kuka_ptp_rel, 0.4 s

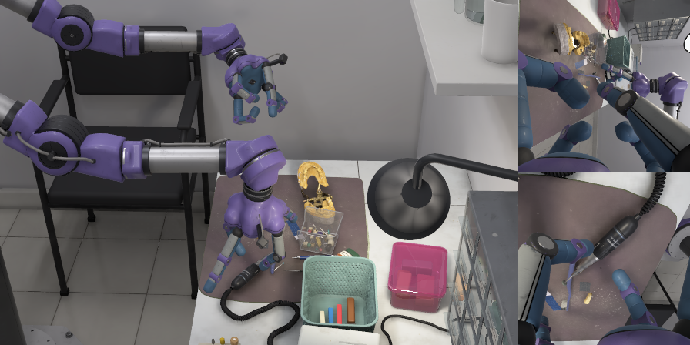R joints 50 15 40 53 -118 -104, 705 -423 55, -7 8 -99, -67 74 10, 43, tips 0 -32 179, 142 0 161, 0 31 179, -146 0 157. L joints 49 -4 36 91 -80 152, 815 -33 183, 30 -89 -33, 65 -7 76, 15, tips 0 1 179, 34 0 132, 0 -34 132, -34 0 132. Camera 533 -1718 1186, 12 81 -57, 99 -16 -2

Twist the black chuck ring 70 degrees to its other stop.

R: PTP_REL {A1 3.17, A2 -0.18, A3 -9.46, A4 -3.77, A5 7.48, A6 -5.73}
R: GRIP(43.5)
L: PTP_REL {A1 -0.14, A2 0.00, A3 0.28, A4 -0.03, A5 -0.07, A6 0.14}
